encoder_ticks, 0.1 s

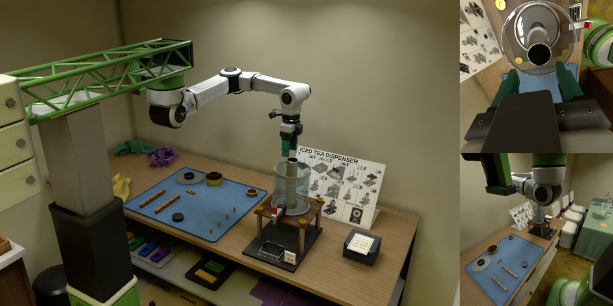R joints 2 96 90 99 -96 -89 -10, 609 -370 407, 0 0 -100, -100 1 0, 63. Torso joints 616. Base. Camera -750 -923 1073, 77 47 -42, 52 -86 -2
2072,3141,3077,3171,957,1041,1931,63,616,0,0,2048

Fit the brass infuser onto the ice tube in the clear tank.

1986,3133,3084,3224,966,1049,1964,66,614,0,0,2048
